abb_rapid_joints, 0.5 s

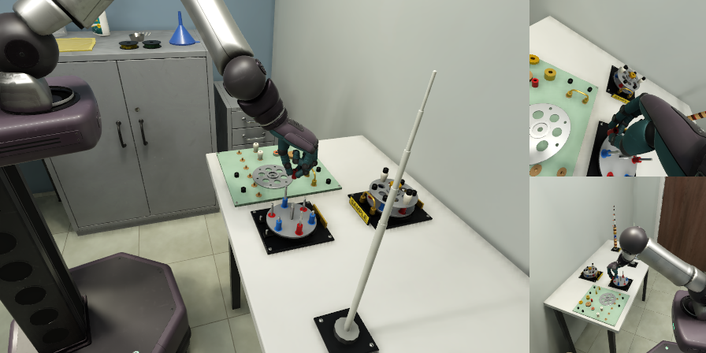R joints -3 55 -52 106 109 37 -92, 508 -284 96, -1 0 -100, 90 -44 -1, 3, tips 14 37 124, 24 56 126, 6 54 125, -10 41 60, -21 40 54. Torso joints 661. Base. Camera 151 -760 486, 42 71 -57, 87 -48 4
MoveAbsJ [-2.7,54.7,-51.6,106.1,108.8,37.3,-91.6], vmax, fine, tool0;
g_MoveTo 3.4;
Set_thumb [14.4,36.6,124.3];
Set_index [23.7,55.6,125.6];
Set_middle [6.0,54.5,125.3];
Set_ring [-10.3,41.2,59.5];
Set_little [-21.4,40.4,54.1];
Set_torso [661.4];
Set_base [0.0,0.0,0.0];

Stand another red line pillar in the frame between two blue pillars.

MoveAbsJ [7.6,60.0,-49.9,98.2,107.8,46.1,-99.6], vmax, fine, tool0;
g_MoveTo 0.0;
Set_thumb [15.5,42.7,122.5];
Set_index [23.0,51.2,124.2];
Set_middle [5.7,52.2,124.5];
Set_ring [-10.0,41.0,60.0];
Set_little [-20.9,40.3,53.9];
Set_base [0.0,0.1,0.0];
